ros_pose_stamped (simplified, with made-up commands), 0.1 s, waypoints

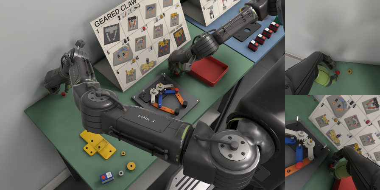R 436 -124 17, -7 -4 -100, 98 18 -8, 6, tips 14 36 124, 24 56 125, 6 56 125, -10 43 56, -22 42 51. L 687 269 37, -1 1 -100, -77 -64 0, 22, tips 15 -28 124, 23 -65 125, 6 -65 125, -10 -40 66, -21 -40 60. Base. Camera 16 492 915, 40 -40 -82, -70 -71 0
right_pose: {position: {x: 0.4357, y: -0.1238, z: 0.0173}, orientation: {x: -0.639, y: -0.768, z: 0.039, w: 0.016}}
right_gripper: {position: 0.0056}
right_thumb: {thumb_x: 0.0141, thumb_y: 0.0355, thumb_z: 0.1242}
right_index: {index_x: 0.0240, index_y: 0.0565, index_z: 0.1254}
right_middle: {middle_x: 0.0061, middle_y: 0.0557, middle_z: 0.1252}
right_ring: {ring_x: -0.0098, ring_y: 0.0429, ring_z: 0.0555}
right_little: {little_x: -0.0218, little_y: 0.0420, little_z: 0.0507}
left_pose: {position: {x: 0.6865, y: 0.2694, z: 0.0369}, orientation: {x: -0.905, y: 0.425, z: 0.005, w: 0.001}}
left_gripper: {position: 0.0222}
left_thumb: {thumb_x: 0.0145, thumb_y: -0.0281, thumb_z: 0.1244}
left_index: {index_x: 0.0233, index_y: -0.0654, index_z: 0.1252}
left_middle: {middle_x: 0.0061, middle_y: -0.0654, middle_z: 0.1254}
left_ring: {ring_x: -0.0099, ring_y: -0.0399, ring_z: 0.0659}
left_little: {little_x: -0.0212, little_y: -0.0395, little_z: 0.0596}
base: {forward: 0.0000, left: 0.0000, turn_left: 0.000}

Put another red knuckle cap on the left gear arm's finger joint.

right_pose: {position: {x: 0.4337, y: -0.1233, z: 0.0082}, orientation: {x: -0.640, y: -0.768, z: 0.035, w: 0.012}}
right_gripper: {position: 0.0000}
right_thumb: {thumb_x: 0.0169, thumb_y: 0.0444, thumb_z: 0.1212}
right_index: {index_x: 0.0225, index_y: 0.0513, index_z: 0.1234}
right_middle: {middle_x: 0.0061, middle_y: 0.0538, middle_z: 0.1244}
right_ring: {ring_x: -0.0100, ring_y: 0.0427, ring_z: 0.0556}
right_little: {little_x: -0.0214, little_y: 0.0419, little_z: 0.0508}
left_pose: {position: {x: 0.6865, y: 0.2691, z: 0.0372}, orientation: {x: -0.905, y: 0.425, z: 0.005, w: 0.001}}
left_gripper: {position: 0.0226}
left_thumb: {thumb_x: 0.0146, thumb_y: -0.0280, thumb_z: 0.1244}
left_middle: {middle_x: 0.0062, middle_y: -0.0652, middle_z: 0.1255}
left_ring: {ring_x: -0.0099, ring_y: -0.0406, ring_z: 0.0651}
left_little: {little_x: -0.0217, little_y: -0.0396, little_z: 0.0583}
base: {forward: -0.0001, left: -0.0002, turn_left: 0.000}
